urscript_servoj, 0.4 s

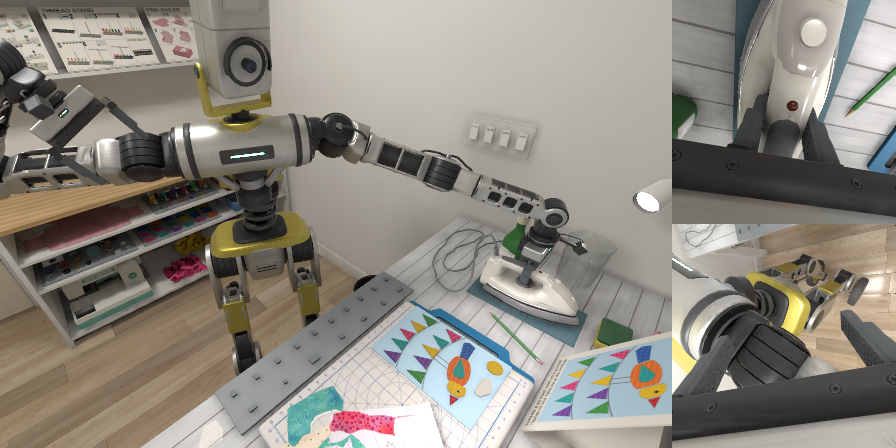R joints 137 96 -72 134 -16 105 -139, 128 -240 1264, -9 54 -83, 48 -71 -51, 110. L joints 41 63 -26 23 66 -78 -23, 328 707 854, 0 0 -100, 44 -90 0, 34. Torso joints 476. Base. Camera 832 -7 1489, -81 24 -54, 29 96 -2
servoj([2.3891, 1.6713, -1.2618, 2.3448, -0.2793, 1.8408, -2.4222]) # right
rq_move(0) # right
servoj([0.7080, 1.0962, -0.4617, 0.4024, 1.1569, -1.3583, -0.4066]) # left
rq_move(176) # left
set_torso([0.476])
set_base([0.000, 0.000, 0.0000])

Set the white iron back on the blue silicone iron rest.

servoj([2.3891, 1.6754, -1.2620, 2.3452, -0.2788, 1.8435, -2.4244]) # right
servoj([0.7164, 1.0872, -0.4642, 0.3884, 1.1481, -1.3497, -0.4167]) # left
rq_move(200) # left
set_base([0.000, 0.000, 0.0002])
